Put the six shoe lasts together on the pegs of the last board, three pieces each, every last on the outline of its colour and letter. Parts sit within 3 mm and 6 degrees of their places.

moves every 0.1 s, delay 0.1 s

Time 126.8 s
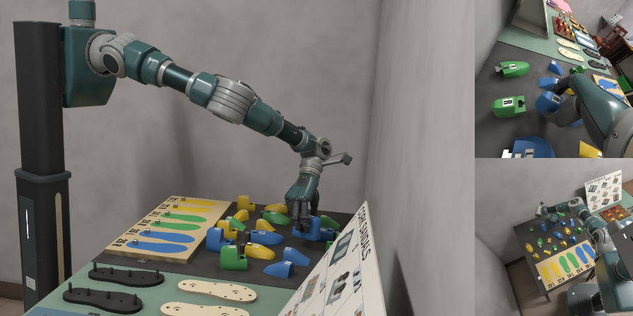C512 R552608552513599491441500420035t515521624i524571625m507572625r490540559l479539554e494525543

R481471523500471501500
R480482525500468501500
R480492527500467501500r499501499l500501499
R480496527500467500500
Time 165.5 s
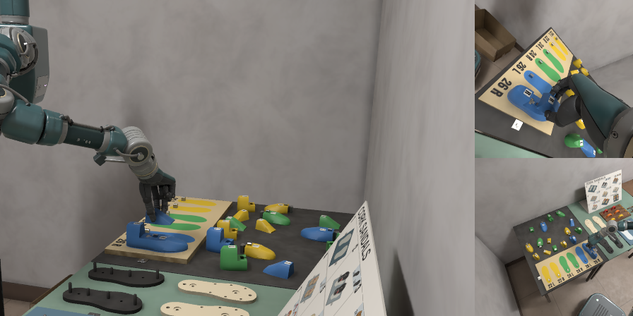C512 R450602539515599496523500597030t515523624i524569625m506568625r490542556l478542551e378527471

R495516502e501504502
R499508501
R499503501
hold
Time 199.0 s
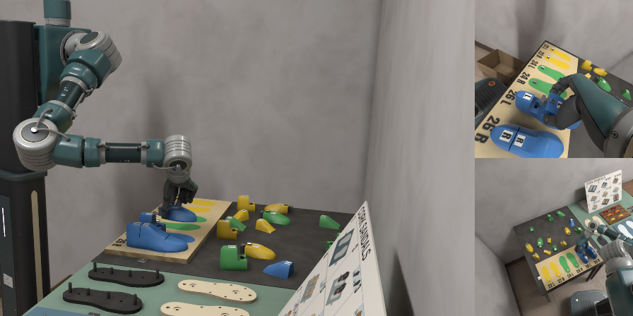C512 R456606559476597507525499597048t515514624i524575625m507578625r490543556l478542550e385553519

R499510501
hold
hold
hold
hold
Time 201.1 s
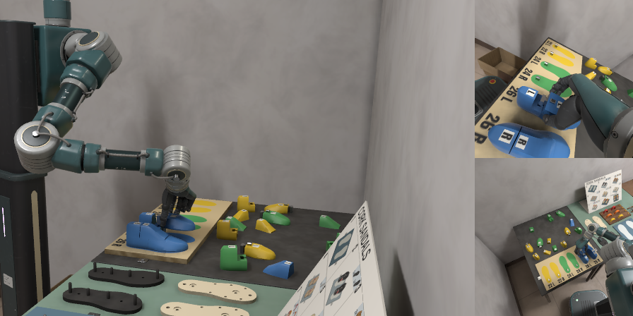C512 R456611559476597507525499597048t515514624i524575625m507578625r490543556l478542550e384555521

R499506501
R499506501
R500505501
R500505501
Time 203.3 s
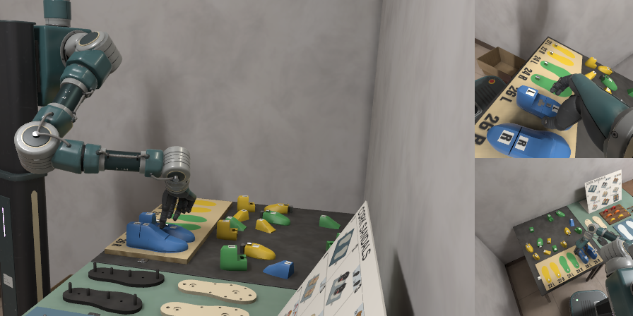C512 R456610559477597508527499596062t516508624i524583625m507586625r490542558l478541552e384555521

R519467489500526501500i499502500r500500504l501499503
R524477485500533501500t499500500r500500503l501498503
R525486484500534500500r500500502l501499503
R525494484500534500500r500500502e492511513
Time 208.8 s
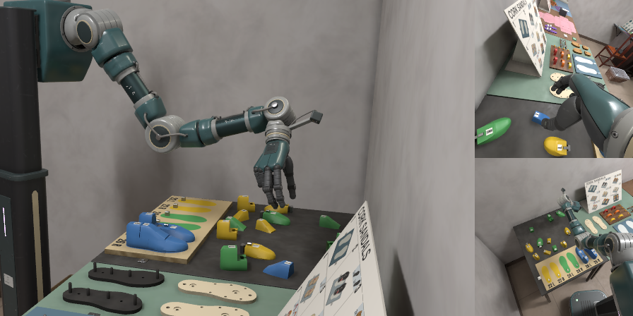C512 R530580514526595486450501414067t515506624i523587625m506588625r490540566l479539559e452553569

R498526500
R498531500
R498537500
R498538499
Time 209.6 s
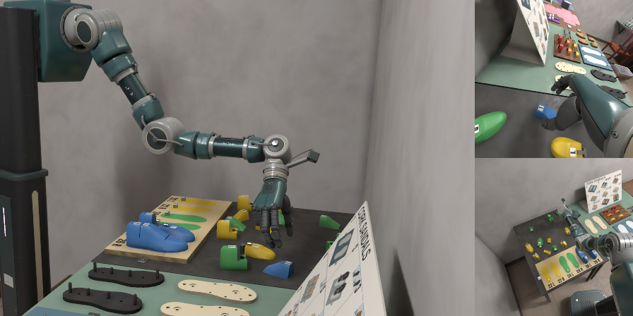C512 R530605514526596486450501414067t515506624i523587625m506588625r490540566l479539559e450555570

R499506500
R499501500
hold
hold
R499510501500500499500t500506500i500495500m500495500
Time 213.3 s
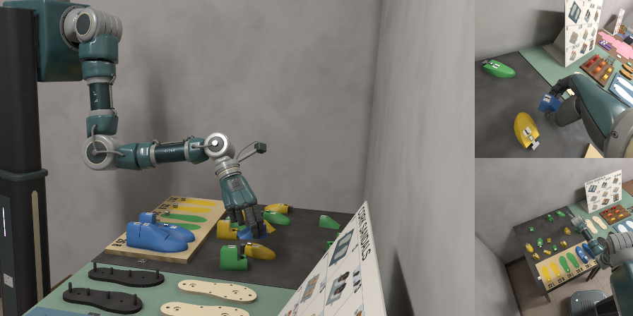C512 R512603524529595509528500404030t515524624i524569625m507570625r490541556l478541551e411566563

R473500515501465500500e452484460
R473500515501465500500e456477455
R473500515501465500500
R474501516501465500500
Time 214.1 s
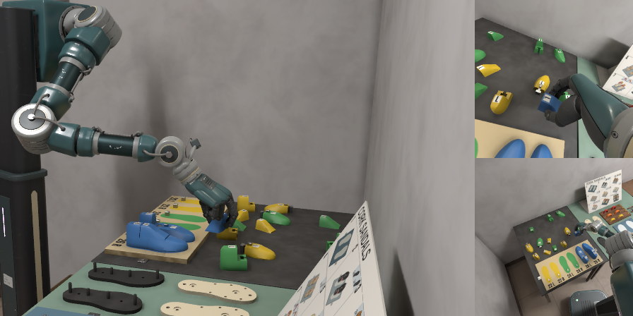C512 R489603537509596528595500470030t515524624i524569625m507570625r490543556l478541551e380546529

R475500516501465500500e508455461
R475500516501465500500e505477481
R475500518501465500500e503494495
R475499518501465500500e505500498
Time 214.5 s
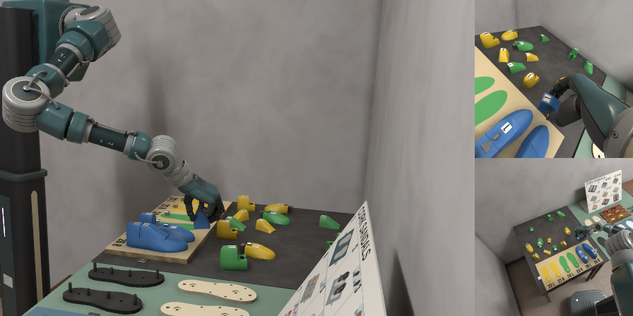C512 R478603544494596529598500519030t515524624i524569625m507570625r490543556l478541551e381530515

R475499518500465500500e506505502
R475500517500465500500e508508503
R475501518501465501500e509512505
R475501518501465501500e511514506
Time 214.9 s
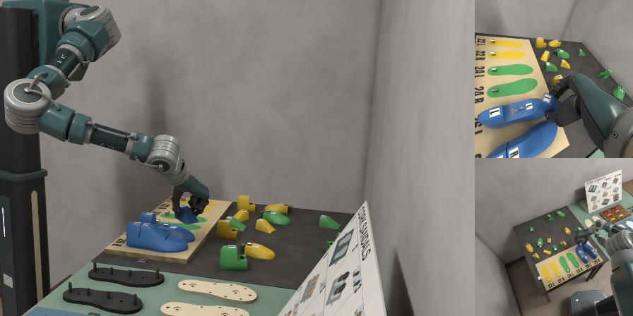C512 R467603550482596523578500563030t515524624i524569625m507570625r490543556l478541551e382531516

R475502518500466501500e511515508
R476503517500467500500e511516509
R479504515500471501500e512511506
R483506512500477501500
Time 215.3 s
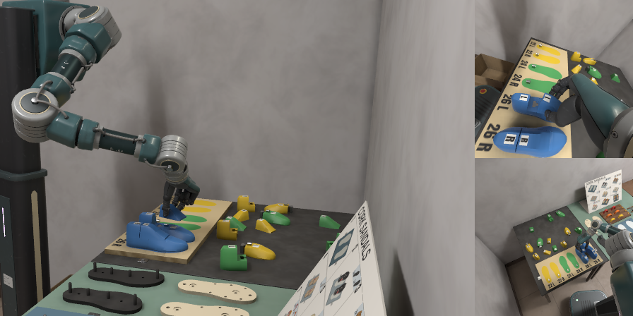C512 R457604557474596512540499591030t515524624i524569625m507570625r490543556l478541551e384536519

R489509507500486501500
R494512504500493501500
R498508502
R500504502
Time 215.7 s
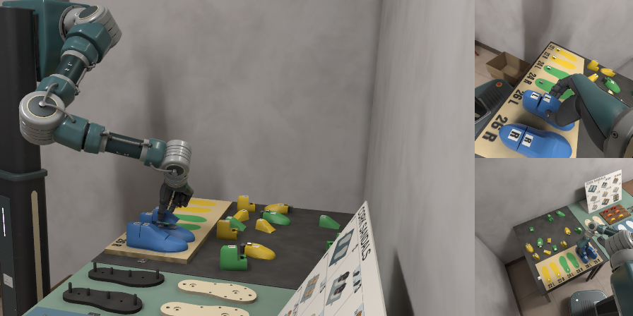C512 R453608559471596507523499597030t515524624i524569625m507570625r490543556l478541551e388538519

hold
hold
R500499501
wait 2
R501500502
hold
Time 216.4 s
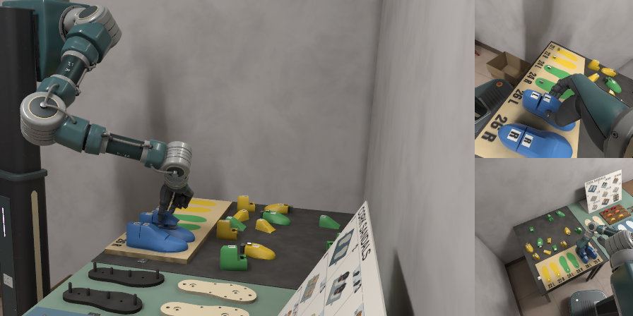C512 R453608559471595507523499597030t515524624i524569625m507570625r490543556l478541551e388538520

hold
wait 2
Rt503519495
hold
hold
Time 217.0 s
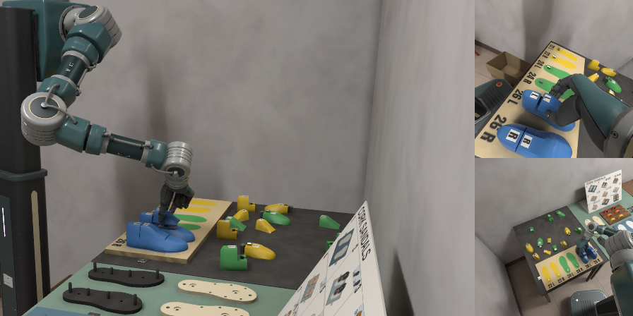C512 R453608559471595507523499597030t516524624i524569625m507570625r490543556l478541551e388539520

R499500502500500499500
R497500503
R495501503500500498500
R496504502
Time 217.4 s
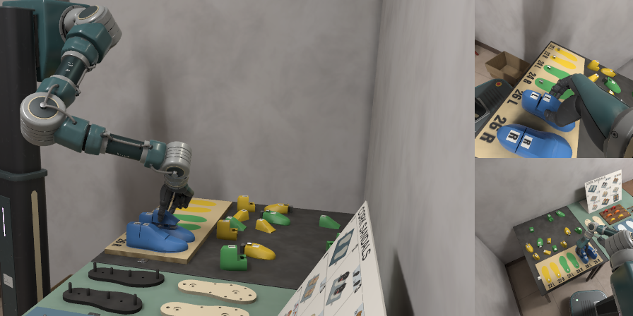C512 R453608560472596508523499597030t517524624i524569625m507570625r490543556l478541551e388539520

R499506502
R500506502
R500506501
R499505501
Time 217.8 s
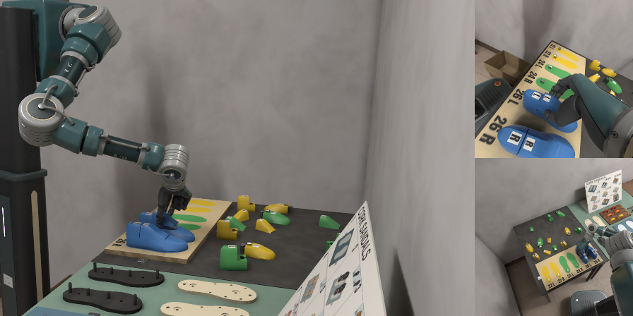C512 R452610560473596508523499597030t517524624i524569625m507570625r490543556l478541551e387539521

R500505501500501500500
R500504501
hold
hold
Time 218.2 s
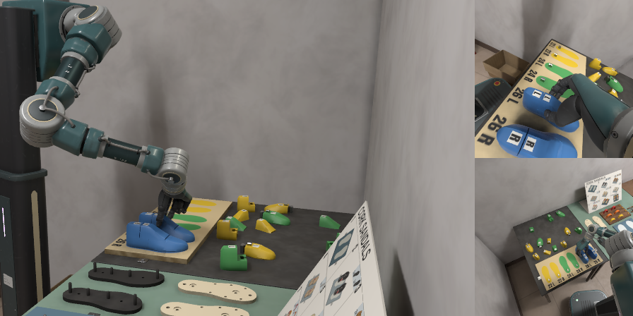C512 R452612560473596508524499597030t517524624i524569625m507570625r490543556l478541551e387540521

Rt500513497i499493498m499494498
R499499501t500504499i500498499m500498499
Rt500499500i500501500m500501500
R500497501t500499500i500501500m500501500
R500490501t500498500i500502500m500502500
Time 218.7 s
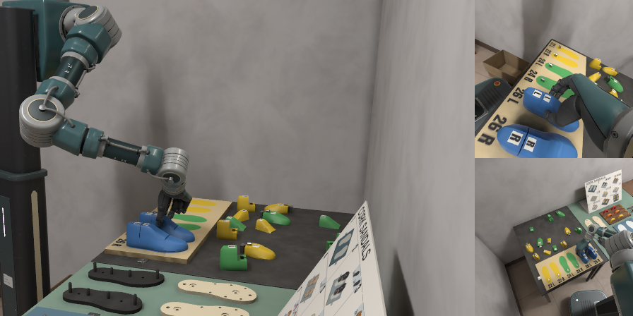C512 R452612560473596508524499597033t516523624i524570625m506571625r490543556l478541551e387540521

R501481501500501500500t500498500i500503500m500502500
R507472500500506501500t500494500i500507500m500506500r500499502l500499501
R515467499500512501500t499493500i500507500m500506500r500499504l500499503
R526471498500521501500m500505500r500497505l501497504
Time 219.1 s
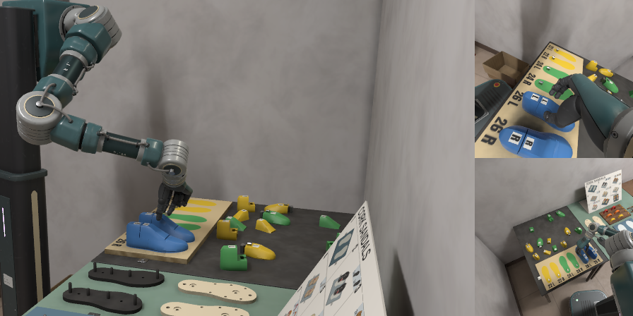C512 R453605560473596509527499596039t516520624i524574625m506574625r490542556l478541551e386538520

R535480497500528502500r500499506l501499505
R540489497501532502500
R541495496501533501500r500501503l500500503
R540498496501534501500r500500502
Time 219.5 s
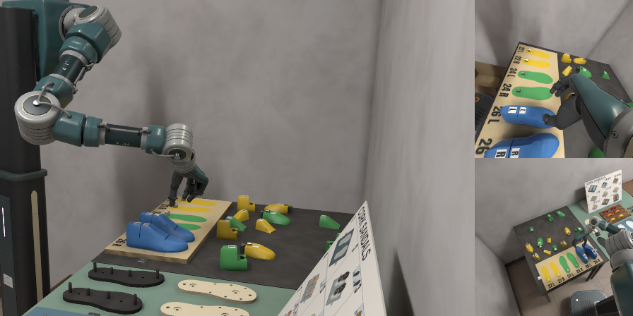C512 R466596559475595519559499581049t515514624i524579625m506579625r490540563l479539557e386539520

R540500496501534501500r500500502l500500502
R540501496501534501500
R541501496501534500500r500500501e509520518
R541500496501534500500e511522521
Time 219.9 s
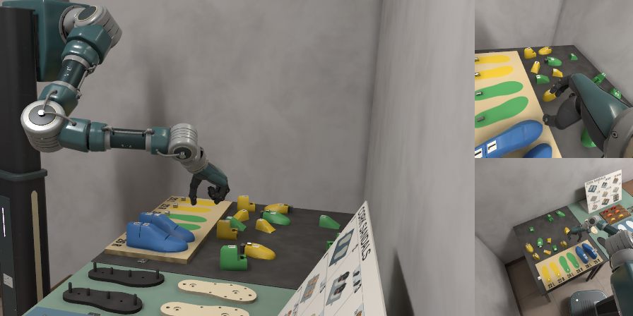C512 R483596557485594531589500545050t515514624i524579625m506579625r490540565l478539559e388544525

R540500497501534500500e514524525
R540500497500534500500e517525529
R540500498500534500500e521526535
R540500498501534499500e525527541
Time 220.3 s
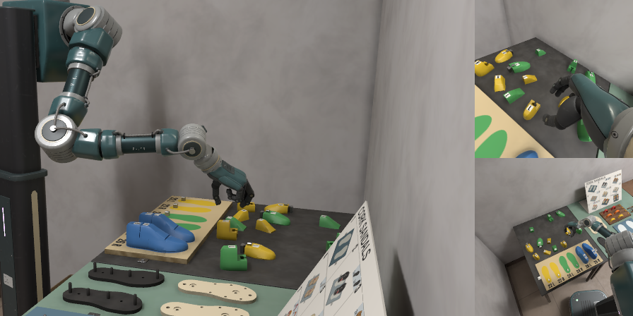C512 R500596555500593537600500499050t515514624i524579625m506579625r490540566l478539559e393553535

R539500498501534499500e529526546
R539500498501534499500e535523550
R540500498500534499500
R540501498500534499500
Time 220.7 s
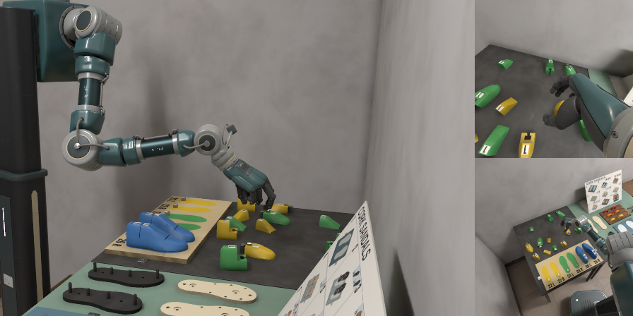C512 R517596554518592535588501453050t515514624i524579625m506579625r490540566l478539559e404564552

R540500498500534499500
R540499498500534499500
R540499499500533499500
R539500499500532498500
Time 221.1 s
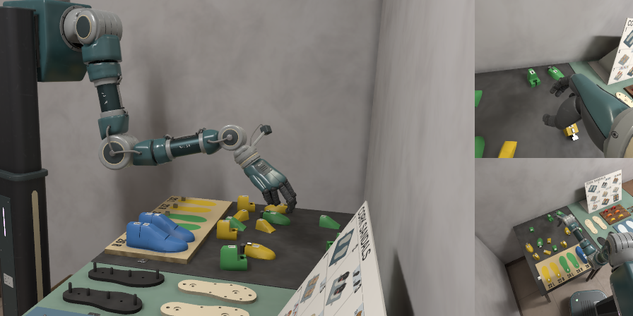C512 R535596552534591524557501418050t515514624i524579625m506579625r490540566l478539559e422567574

R537499499499531498500
R531498499499527499500
R526498499499523499500
R518499499499517499500
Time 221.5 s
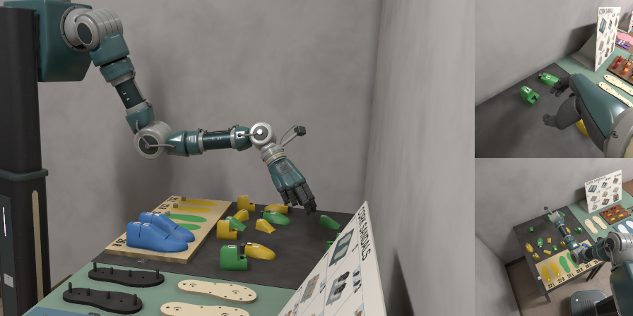C512 R550596552543590509518501402050t515514624i524579625m506579625r490540566l478539559e442560589

R512498499499511499500
R505498500500505500500
R501499500500502500500
R499499500
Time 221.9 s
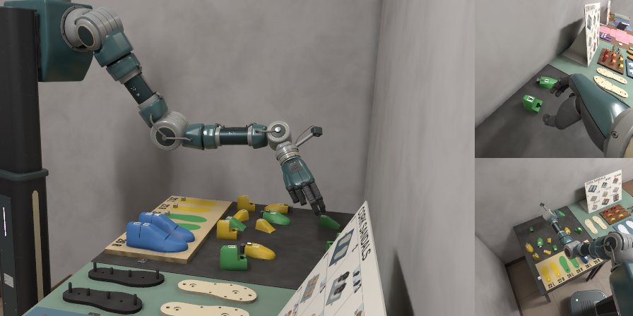C512 R556596551544590501500501400050t515514624i524579625m506579625r490540566l478539559e451554591

hold
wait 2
R497499499
hold
hold
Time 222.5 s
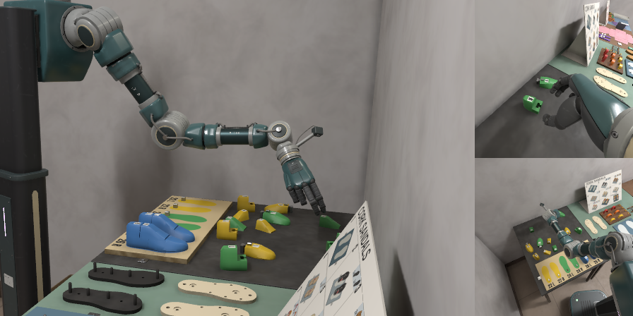C512 R556596551544590500500501400050t515514624i524579625m506579625r490540566l478539559e452554591

hold
B500499500
B502493500
B506483500
B510472501
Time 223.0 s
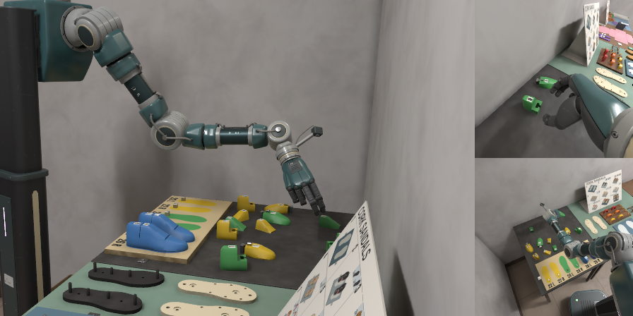C512 R557596551544590500500501400050t515514624i524579625m506579625r490540566l478539559e452554591

B512466501
B511467501
B509475500
B504487500
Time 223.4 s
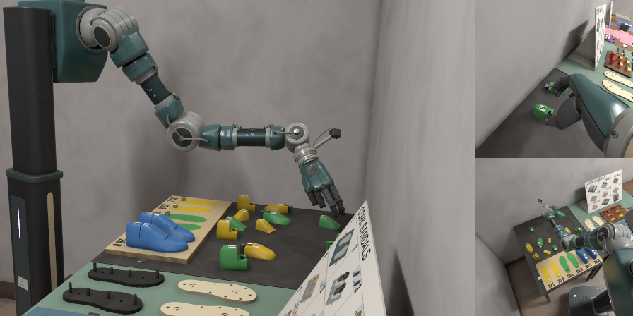C512 R570596547544590501500501400050t515514624i524579625m506579625r490540566l478539559e465554587

hold
hold
hold
hold
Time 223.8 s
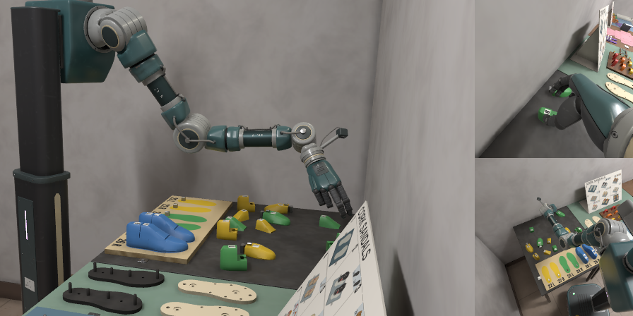C512 R572595547544590501500501400050t515514624i524579625m506579625r490540566l478539559e467555587

hold
hold
hold
hold
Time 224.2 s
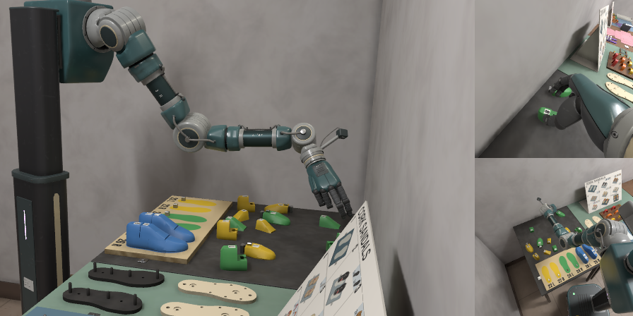C512 R573596546544590501500501400050t515514624i524579625m506579625r490540566l478539559e468554587

hold
hold
R499506500
R499513500
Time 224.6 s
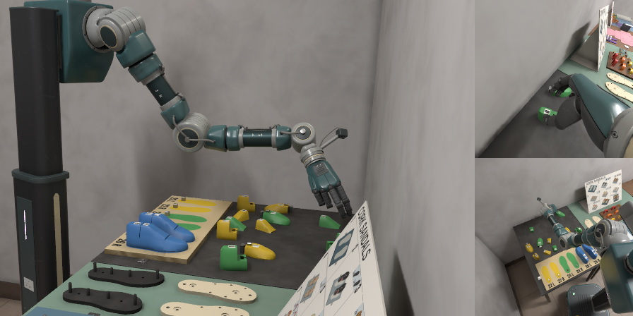C512 R573596546544590501500501400050t515514624i524579625m506579625r490540566l478539559e468554587

R499518500
R499519499
R499516500
R498512500
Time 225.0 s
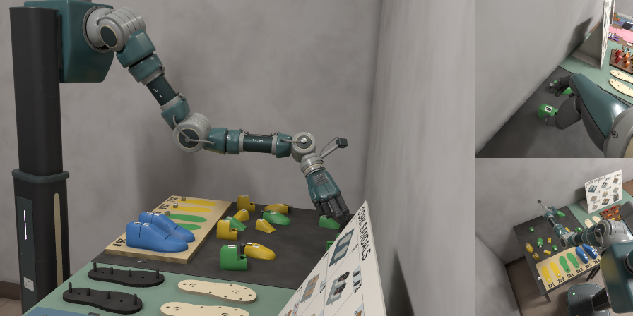C512 R573604546544590501500501400050t515514624i524579625m506579625r490540566l478539559e468554585

R498505500
hold
hold
R498510500
R498522501
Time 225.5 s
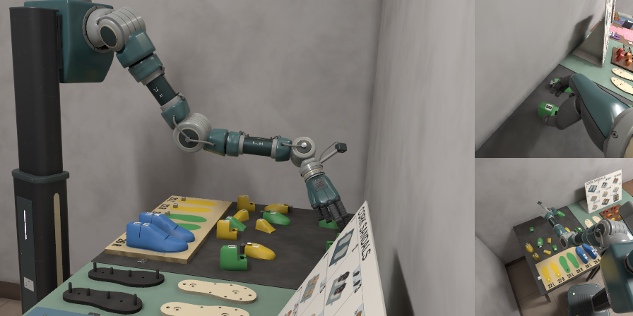C512 R573606547544590501500501400050t515514624i524579625m506579625r490540566l478539559e468554585

R498529501500501500500
R499528500
R498523500
R498516500
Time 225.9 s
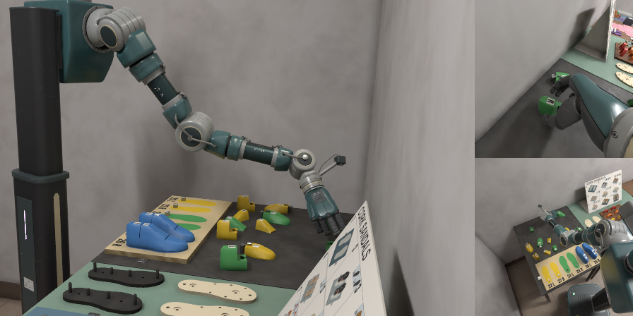C512 R573617547544590500499501400050t515514624i524579625m506579625r490540566l478539559e471553582

R498508500
hold
hold
hold
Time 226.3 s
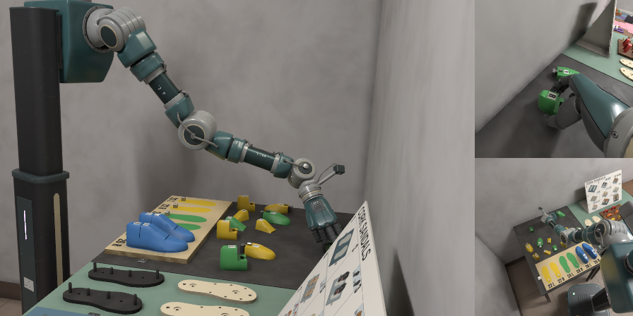C512 R573622547544590500499501400050t515514624i524579625m506579625r490540566l478539559e472551581

hold
Rt500503500i499497500m500497500
Rt500505500i499495500m500495500
hold
Rt500504500i500495500m500495500
Rt500504500i500496500m500495500
